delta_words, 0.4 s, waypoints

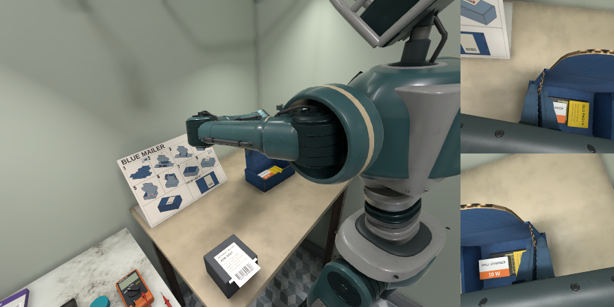R 203 440 970, -30 88 37, 77 -1 64, 2. L 44 442 852, -26 87 42, 84 -1 54, 2. Base. Camera 615, -4 46 89, 100 10 0

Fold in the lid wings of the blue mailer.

R left 7 up 2 near 5 cw 17 close 2 L right 7 down 2 away 5 tipnear 1 ccw 17 close 2 B500500500
